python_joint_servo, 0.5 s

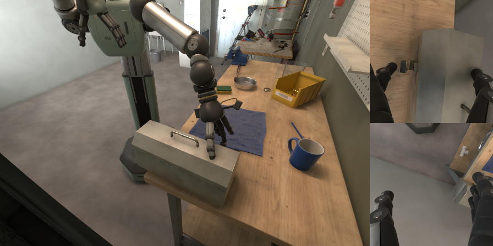R joints 145 -6 -117 79 -70 60 83, 479 70 384, 0 0 -100, 0 100 0, 126, tips 0 -75 145, 23 74 147, 0 74 147, -23 74 147. L joints 106 -6 124 67 39 6 -2, 760 486 131, 48 25 -84, 83 -43 35, 125, tips 0 77 142, 23 -101 131, 0 -66 147, -23 -101 131. Torso joints 790. Camera 1146 383 527, -78 -1 -62, -1 100 -1
right.servo_j([2.534, -0.111, -2.035, 1.375, -1.222, 1.046, 1.441])
right.gripper.move(0.126)
right.move_thumb(0.000, -0.075, 0.145)
right.move_index(0.023, 0.074, 0.147)
right.move_middle(0.000, 0.074, 0.147)
right.move_ring(-0.023, 0.074, 0.147)
left.servo_j([1.842, -0.103, 2.169, 1.162, 0.680, 0.107, -0.037])
left.gripper.move(0.125)
left.move_thumb(0.000, 0.077, 0.142)
left.move_index(0.023, -0.101, 0.131)
left.move_middle(0.000, -0.066, 0.147)
left.move_ring(-0.023, -0.101, 0.131)
torso.move(0.790)

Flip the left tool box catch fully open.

right.servo_j([2.534, -0.114, -2.038, 1.370, -1.221, 1.049, 1.439])
left.servo_j([1.833, -0.103, 2.160, 1.165, 0.691, 0.128, -0.047])
left.gripper.move(0.122)
left.move_thumb(0.000, 0.065, 0.149)
left.move_index(0.023, -0.103, 0.129)
left.move_middle(0.000, -0.074, 0.147)
left.move_ring(-0.023, -0.103, 0.129)
